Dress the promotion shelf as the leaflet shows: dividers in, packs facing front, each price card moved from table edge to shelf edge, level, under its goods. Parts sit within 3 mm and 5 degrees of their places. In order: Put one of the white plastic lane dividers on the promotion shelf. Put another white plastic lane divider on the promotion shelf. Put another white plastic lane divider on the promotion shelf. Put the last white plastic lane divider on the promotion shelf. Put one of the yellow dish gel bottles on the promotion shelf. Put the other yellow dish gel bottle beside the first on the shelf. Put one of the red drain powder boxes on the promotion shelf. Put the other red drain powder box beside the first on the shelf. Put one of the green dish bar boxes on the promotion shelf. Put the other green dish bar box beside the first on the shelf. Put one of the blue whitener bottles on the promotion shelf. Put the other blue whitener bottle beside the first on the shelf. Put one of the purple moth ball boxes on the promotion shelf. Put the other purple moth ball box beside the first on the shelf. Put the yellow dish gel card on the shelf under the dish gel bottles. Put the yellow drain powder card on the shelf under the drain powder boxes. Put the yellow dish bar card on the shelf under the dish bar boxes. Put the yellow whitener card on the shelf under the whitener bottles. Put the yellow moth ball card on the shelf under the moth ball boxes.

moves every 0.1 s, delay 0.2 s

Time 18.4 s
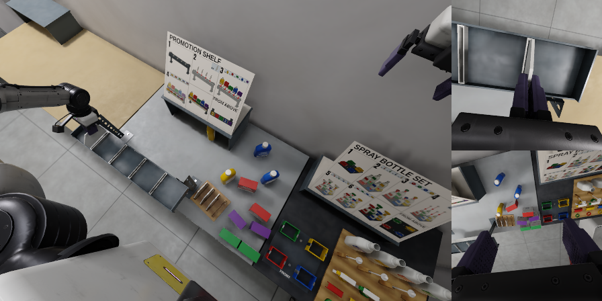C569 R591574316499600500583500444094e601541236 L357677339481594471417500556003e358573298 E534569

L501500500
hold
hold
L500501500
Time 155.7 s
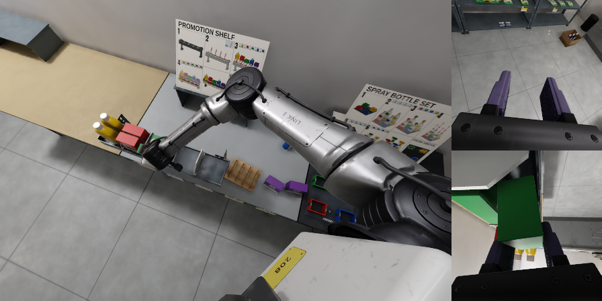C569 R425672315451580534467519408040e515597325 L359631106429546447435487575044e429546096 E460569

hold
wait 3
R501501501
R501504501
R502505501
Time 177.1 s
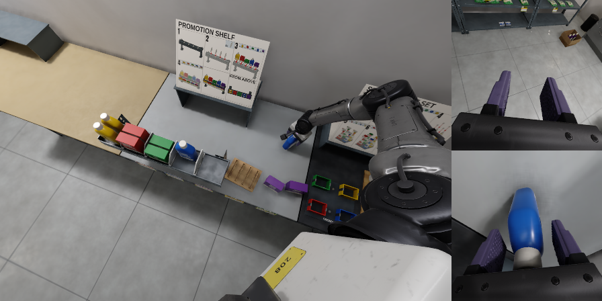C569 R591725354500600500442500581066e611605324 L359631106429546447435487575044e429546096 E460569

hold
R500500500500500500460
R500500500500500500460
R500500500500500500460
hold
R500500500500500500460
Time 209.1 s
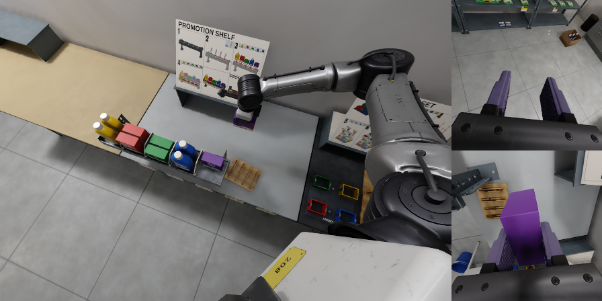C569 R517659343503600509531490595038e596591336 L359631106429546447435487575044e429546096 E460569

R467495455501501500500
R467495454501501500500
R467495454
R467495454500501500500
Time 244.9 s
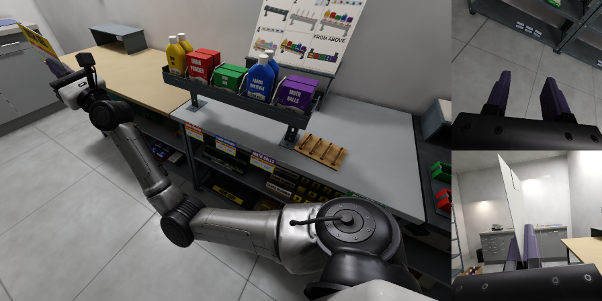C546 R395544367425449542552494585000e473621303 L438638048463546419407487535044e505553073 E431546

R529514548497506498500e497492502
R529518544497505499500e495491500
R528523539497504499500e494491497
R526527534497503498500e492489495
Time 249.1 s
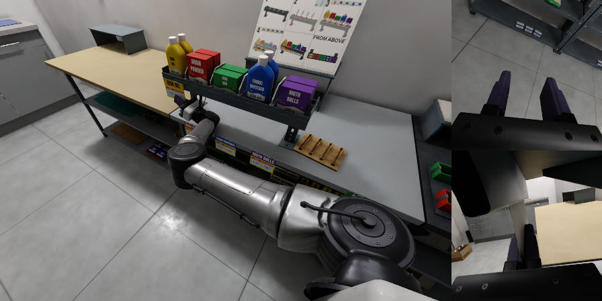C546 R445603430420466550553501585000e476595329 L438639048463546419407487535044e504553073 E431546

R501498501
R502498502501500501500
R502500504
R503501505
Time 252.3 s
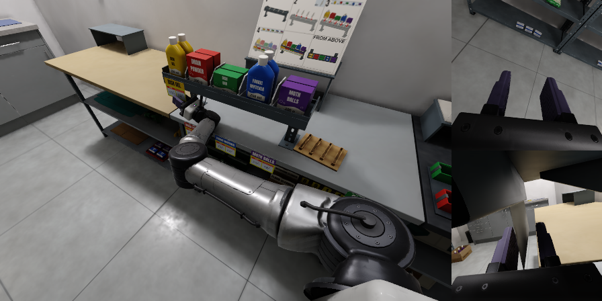C546 R446602431421465550553501585028e476595330 L438639048463546419407487535044e504553073 E431546

R522500486
R524500484e493498490
R524500482
R518499479500500501500
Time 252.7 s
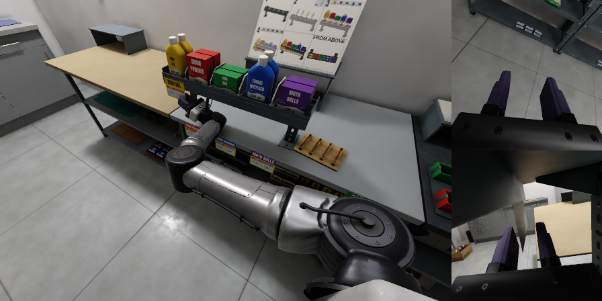C546 R453602427421466550553502585028e474596327 L438639048463546419407487535044e504553073 E431546

R508501475
R493506468
R481514464e484502469
R477529468e489509472
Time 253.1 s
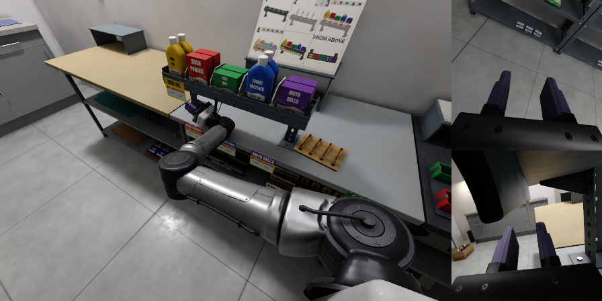C546 R461602418421465550553502585028e471596321 L438639048463546419407487535044e504553073 E431546

R480542476501500500500e497519480
R487552486e505527490
R492555493500500499500e510529498
R495556499500500499500e515531505
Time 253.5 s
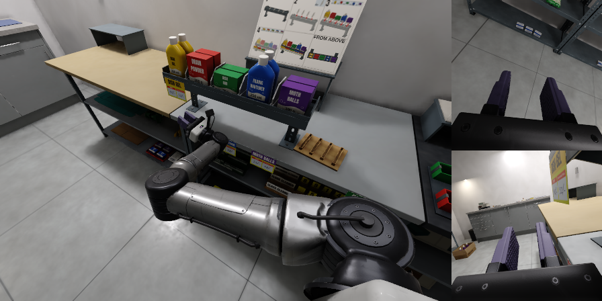C546 R453613405421465550553502585028e466601309 L438639048463546419407487535044e504553073 E431546

R497556502e519531510
R499556506e524532514
R502556510500500499500e530533519
R507550517e536531525
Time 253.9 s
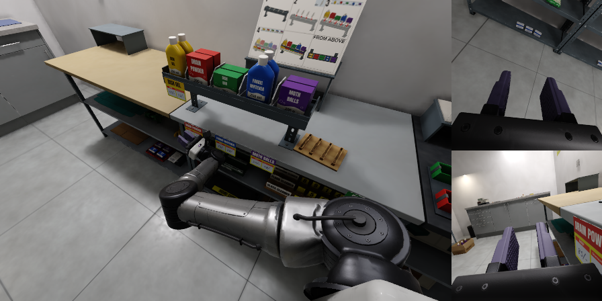C546 R450637404421465550553501585028e472614311 L438639048463546419407487535044e504553073 E431546

R512542523e541527531
R517527529500500499500e541518534
R519513531
R517503528
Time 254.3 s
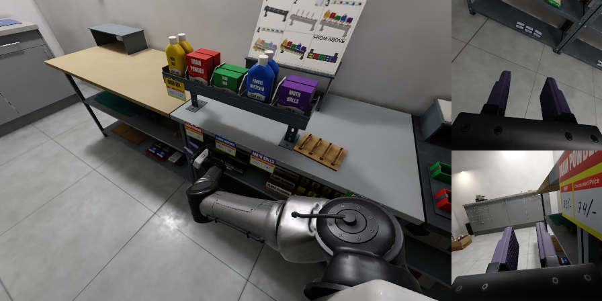C546 R452656409421465550553501585028e487627321 L438639048463546419407487535044e504553073 E431546

R513500521
R507499512
hold
hold
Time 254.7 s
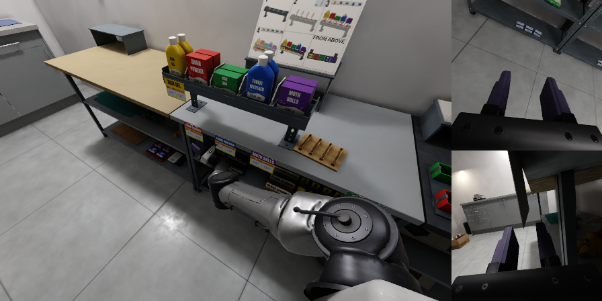C546 R459662421420466550553500585028e501630332 L438639048463546419407487535044e504553073 E431546

hold
R499494500
R500488500
R499485500
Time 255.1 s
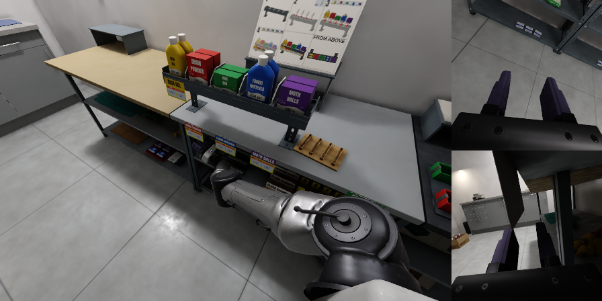C546 R460662423420466550553500585028e502630333 L438639048463546419407487535044e504553073 E431546

R499485500
R500487500
R501490500
R500494500
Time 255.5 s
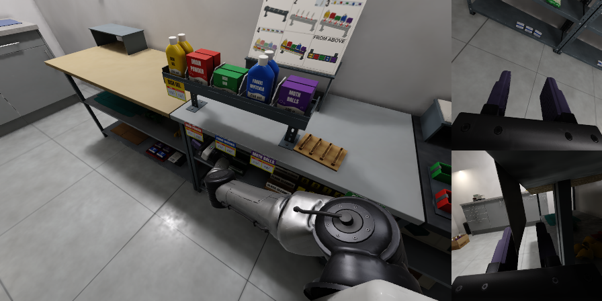C546 R460656423420466550553500585028e497627331 L438639048463546419407487535044e504553073 E431546

hold
R500500500
hold
hold
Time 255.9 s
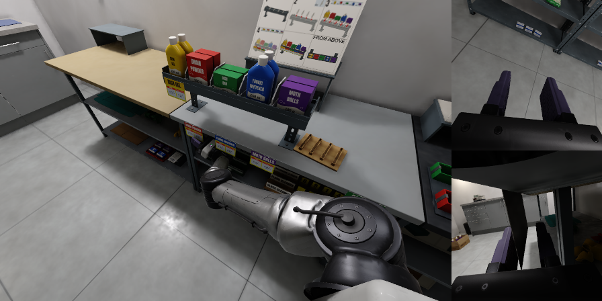C546 R460653423420466550553500585028e494626330 L438639048463546419407487535044e504553073 E431546

hold
R500500500500500500472
hold
hold
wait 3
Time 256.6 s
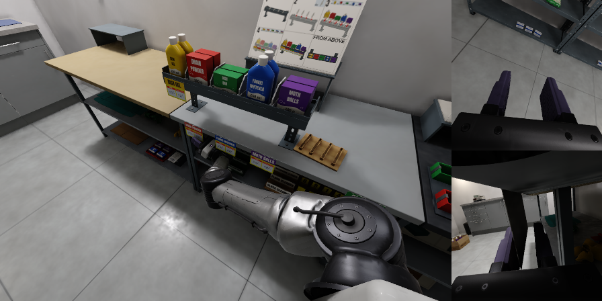C546 R460653423420466550553500585018e494626330 L438639048463546419407487535044e504553073 E431546

R501500501500500500500
hold
R499500498
R494500491
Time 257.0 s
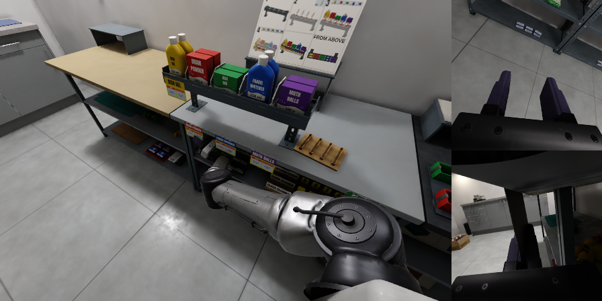C546 R460653422420466550553500585000e494626330 L438639048463546419407487535044e504553073 E431546

R490500483e484496487
R487500479
R486496477
R486490473
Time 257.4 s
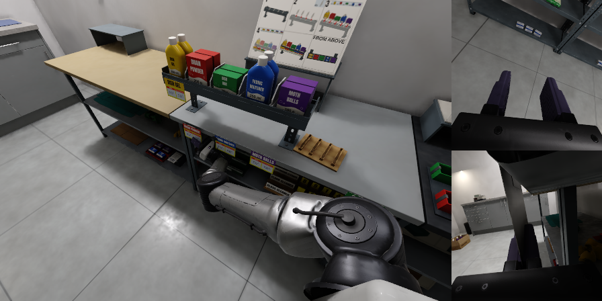C546 R458653420420466550553500585000e491625327 L438639048463546419407487535044e504553073 E431546

R489477472
R493463473e466476470
R499453478e468470474
R504448484e474470479
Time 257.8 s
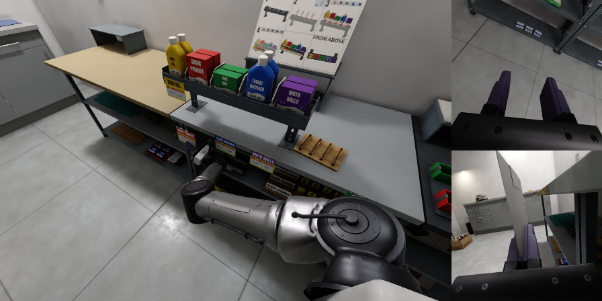C546 R453649408420466550553500585000e480622316 L438639048463546419407487535044e504553073 E431546

R509446490500500500500e480471485
R513446494e484471491
R516448501500500501500e490474501
R520450510e496478510
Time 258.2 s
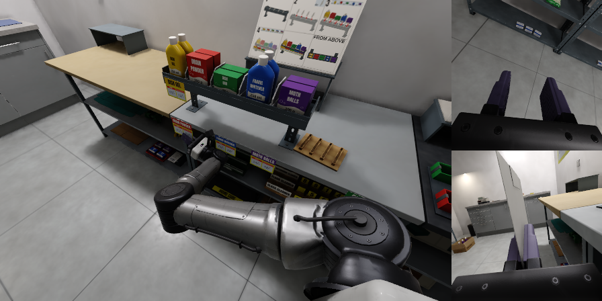C546 R454628400420467550553500585000e468609307 L438639048463546419407487535044e504553073 E431546

R524458520e503482521
R527470529500500500500e510489530
R525482530e513495530
R519492525e513499525
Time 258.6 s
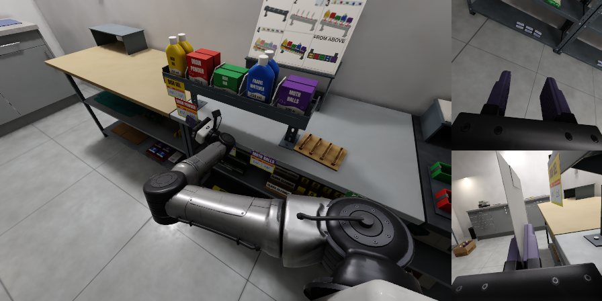C546 R461609402420466550553501585000e466599310 L438639048463546419407487535044e504553073 E431546

R510497515
hold
hold
hold
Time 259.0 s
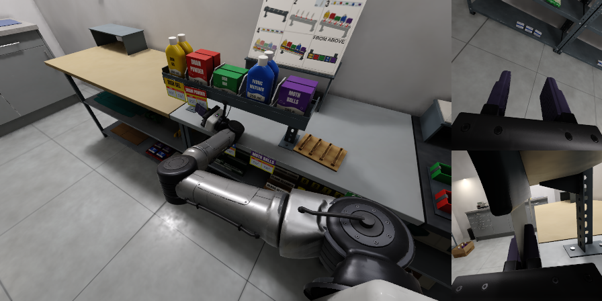C546 R470603414420466550553500585000e471598320 L438639048463546419407487535044e504553073 E431546

hold
R500500501501500502500
R499500501502500504500
R500500502
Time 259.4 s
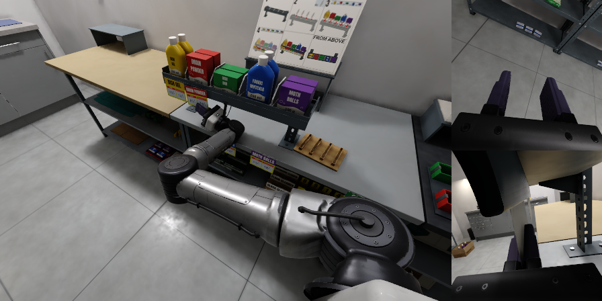C546 R470603414420466550553501585000e471598320 L438639048463546419407487535044e504553073 E431546

R502500504500500502500
R504500505
R503500505
R503500505
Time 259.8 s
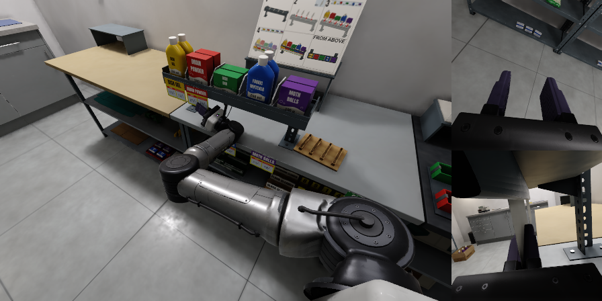C546 R470603415422462549553501585000e472599322 L438639048463546419407487535044e504553073 E431546

hold
hold
hold
hold
R501499502500500500500
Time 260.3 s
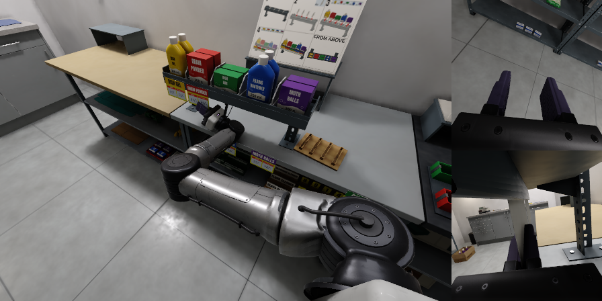C546 R470603416422462549553501585000e472599322 L438639048463546419407487535044e504553074 E431546

hold
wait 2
R500500501
hold
hold
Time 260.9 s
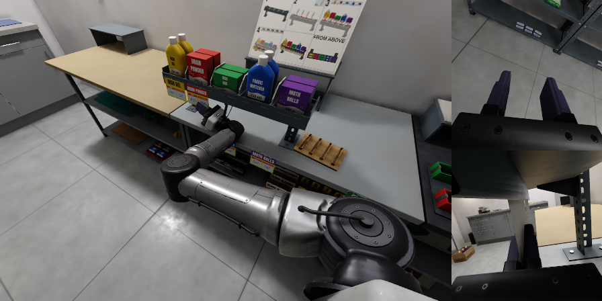C546 R470603415422462549553501585000e472599322 L438639048463546419407487535044e504553073 E431546

hold
R500500500
hold
hold
hold
R500500500500500500528
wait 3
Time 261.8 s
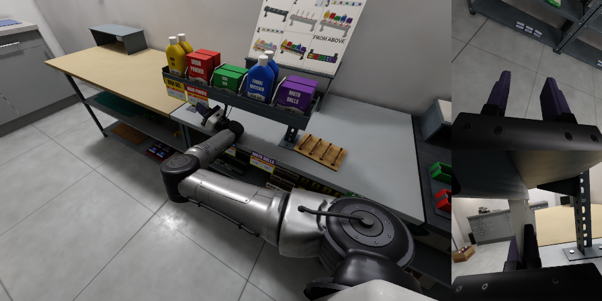C546 R470603415422462549553501585000e472599321 L438639048463546419407487535044e504553073 E431546

hold
hold
hold
hold
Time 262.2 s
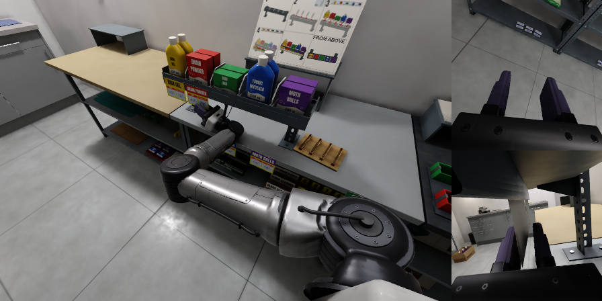C546 R470603415422462549553501585025e472599321 L438639048463546419407487535044e504553073 E431546

R501500500
R507500498
R514500496
R519500493
R519500489
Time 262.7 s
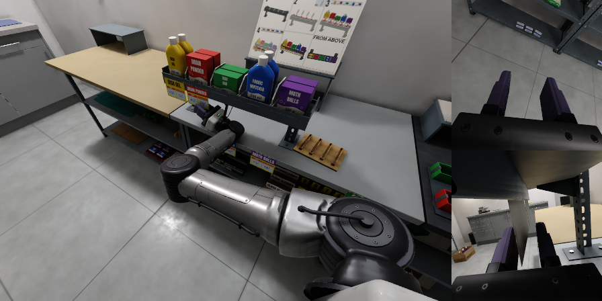C546 R471603415422462549553501585028e472599322 L438639048463546419407487535044e504553073 E431546

R519500487e499501498
R518501487500500501500e500506497
R519500487e502515494
R518500486500500500500e503521491
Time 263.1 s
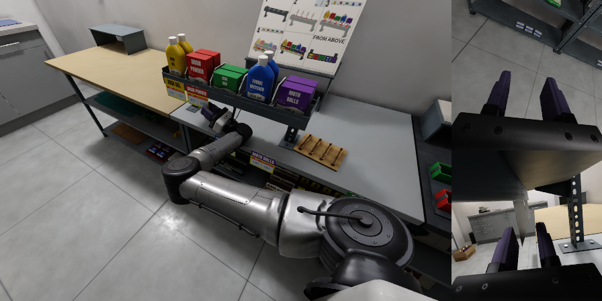C546 R479603411422462549553501585028e472601321 L438639048463546419407487535044e504553073 E431546

R513500484e502521488
R507500482e500521483
R497500478e498523475
R488500475e496524467
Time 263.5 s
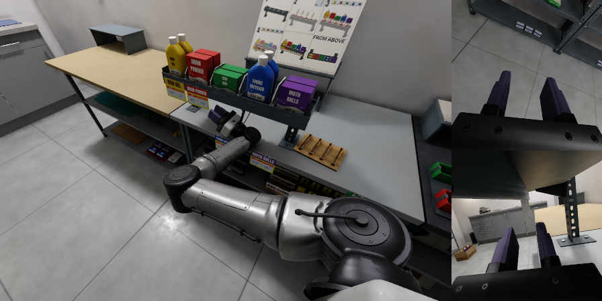C546 R486603405422462550553502585028e473608318 L438639048463546419407487535044e504553073 E431546

R480500468
R475500460
R473500457e482494451
R474500459e485491453
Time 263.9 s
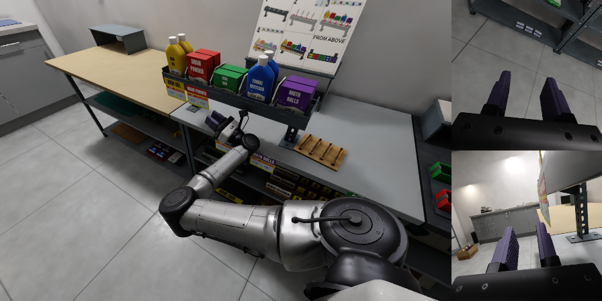C546 R484603396422462549553502585028e471616304 L438639048463546419407487535044e504553073 E431546

R479500469e489492462
R486500479
R493500490
hold
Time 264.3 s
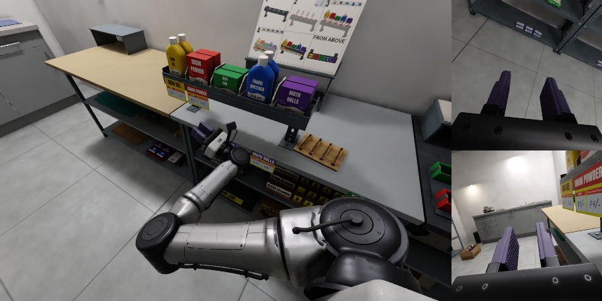C546 R472603377422462550553502585028e465614285 L438639048463546419407487535044e504553073 E431546

hold
hold
B500500499
B501505492
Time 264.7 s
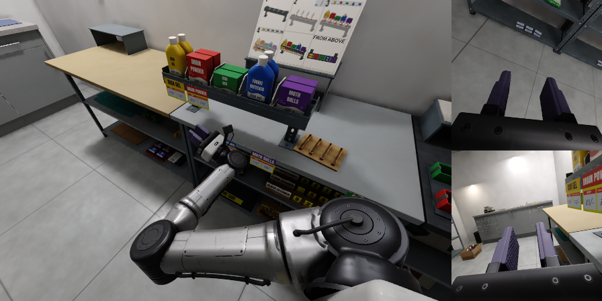C546 R470603374422462549553502585028e464613282 L438639048463546419407487535044e504553073 E431546

B503516477
B505528460
B507538446
B506544437
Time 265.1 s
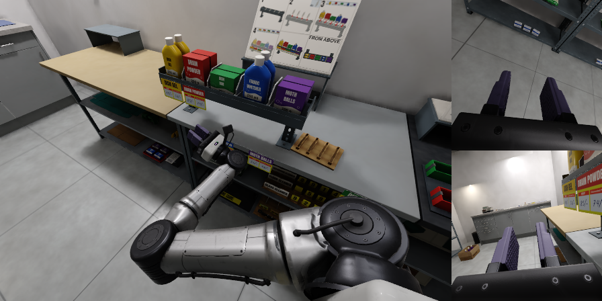C546 R470603375422462549553502585028e464613282 L439639048463546419407487535044e502553072 E431546

B504548432
R501500500 B502546434
B499541441
B498533453
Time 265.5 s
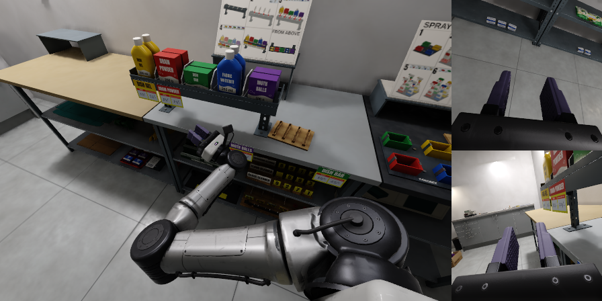C546 R470603374422462549553502585028e465613282 L438639048463546419407487535044e500553072 E431546

B498522468
B499509485
hold
hold
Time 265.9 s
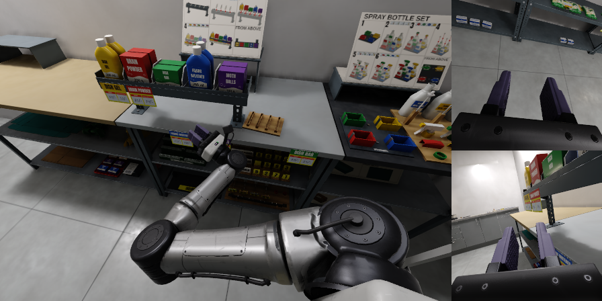C546 R470603374422462549553502585028e465613282 L438638048463546419407487535044e503553073 E431546

hold
hold
hold
hold
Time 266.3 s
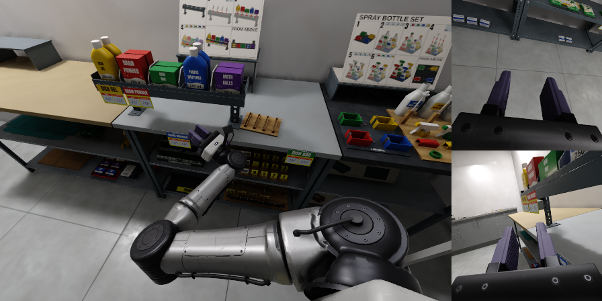C546 R470603375422462549553502585028e464613282 L438639049463546419407487535044e504553073 E431546

hold
R500490501
R500480500
R500466500e492482503
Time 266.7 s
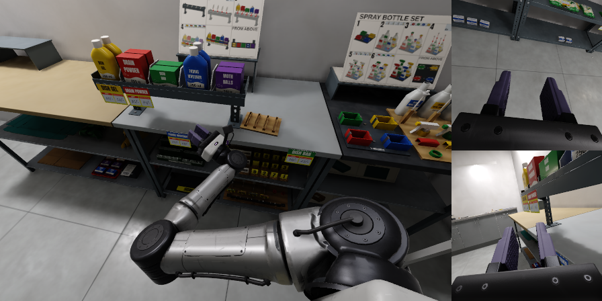C546 R470603374422462549553502585028e464613282 L438639048463546419407487535044e504553073 E431546

R500454500e490475505
R500447500e490471506
R500446500e491470507
R500446500e492469508
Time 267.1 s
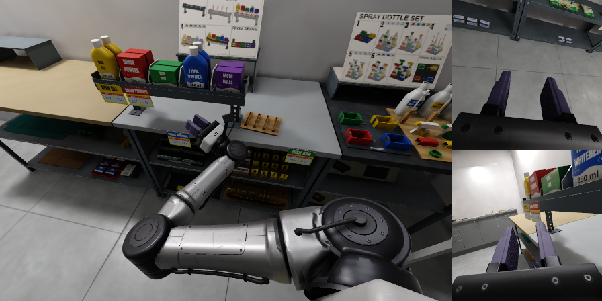C546 R470592374422462549553502585028e462607283 L438639048463546419407487535044e504553073 E431546

R500445500e493468508
R499445500e494467507
R499446500e496467507
R500448500e497467507
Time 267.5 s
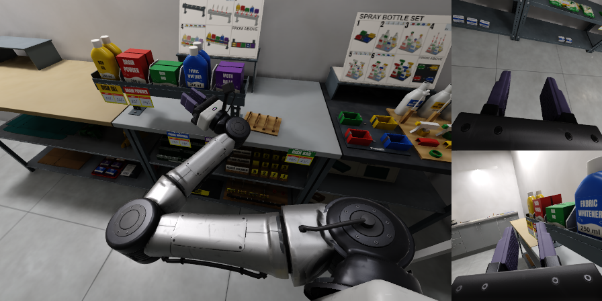C546 R470569374422462549553502585028e458593286 L438639048463546419407487535044e504553073 E431546

R500451500e498468506
R499463500
R498475500
R499488500
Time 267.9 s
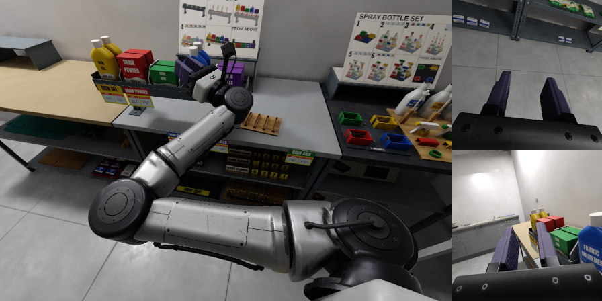C546 R470544374422462549553502585028e457580289 L438639048463546419407487535044e504553073 E431546

hold
hold
hold
R500499500
R501497500
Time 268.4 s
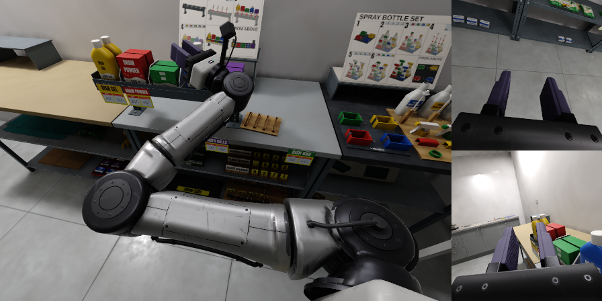C546 R470537374422462549553502585028e457576290 L438639048463546419407487535044e504553073 E431546

R503494500
R505491500501500500500e500501505
R506488500e501503508
R507486500502501500500e502504510
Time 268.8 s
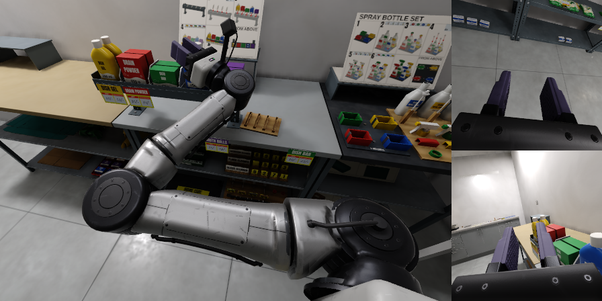C546 R470536374422462549553502585028e457575290 L438639048463546419407487535044e504553073 E431546

R508482499e503502512
R509480498502501500500e503502513
R509478497503501500500e504503515
R509477496503500499500e505505519
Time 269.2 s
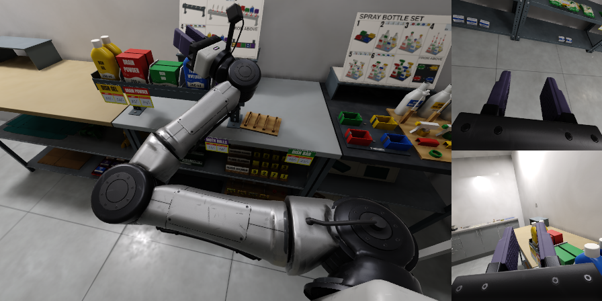C546 R473529374422461549554500584028e457577295 L438639048463546419407487535044e504553073 E431546

R509474494503500499500e506503520
R509472491503501498500e507503521
R507471488503501498500e508505522
R505473486503501498500e510505523
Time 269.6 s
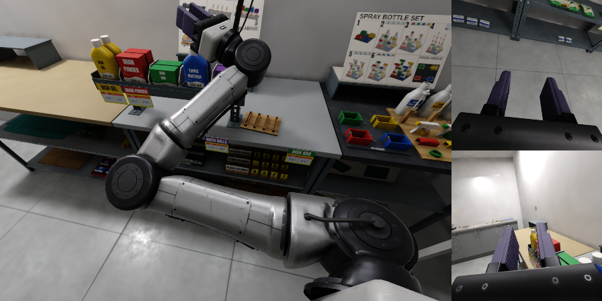C546 R477518372422460548554495584028e459577302 L438639048463546419407487535044e504553073 E431546

R503473484504501497500e510505523
R500474482504501496500e512505525
R497476480503501495500e513506526
R493478477503502494500e514507526
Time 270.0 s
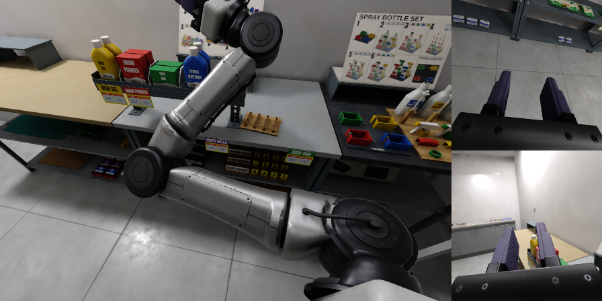C546 R479508367421461548555490583028e463580312 L438639048463546419407487535044e504553073 E431546

R489482475503502493500e515507526
R485487475502502493500e516507525
R481492474502502492500e518508526
R477497474502503491500e521508528
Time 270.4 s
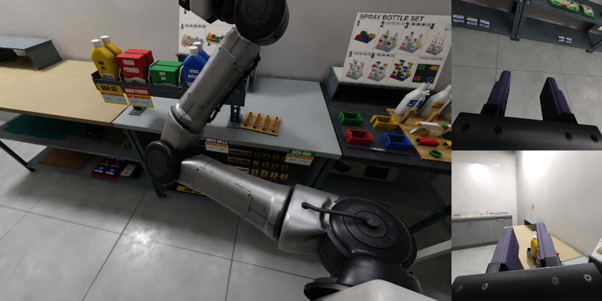C546 R475498356419468549556480580028e469582323 L438639048463546419407487535044e504553073 E431546

R473504475501504490500e522507527
R470511477500504490500e522508525
R467517479500505490500e523507524
R466523481499506491500e523506522
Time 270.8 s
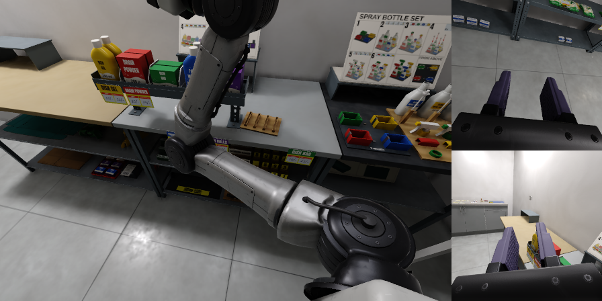C546 R465498345418478553558472577028e477585334 L438639048463546419407487535044e504553073 E431546

R466525483499507493500e521504519
R467525484499507496500e518502516
R468524483498507499500e513499512
R470520482499507503500e509494508
